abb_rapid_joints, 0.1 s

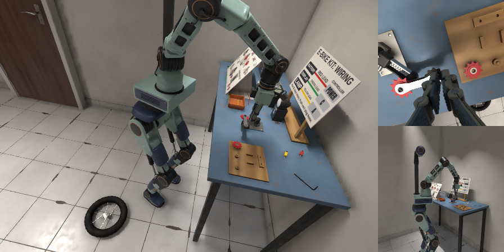R joints 41 38 63 114 -43 55 -155, 462 55 126, 0 -1 -100, 31 -95 0, 6. Torso joints 380. Base. Camera 494 -709 662, -31 68 -66, 86 50 11
MoveAbsJ [41.2,38.5,62.7,113.7,-42.8,55.2,-154.6], vmax, fine, tool0;
g_MoveTo 6.3;
Set_torso [380.0];
Set_base [0.0,0.0,0.0];

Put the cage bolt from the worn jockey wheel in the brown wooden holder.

MoveAbsJ [38.8,37.7,57.1,110.4,-39.8,54.0,-140.4], vmax, fine, tool0;
g_MoveTo 0.5;
Set_base [-0.1,0.1,0.0];
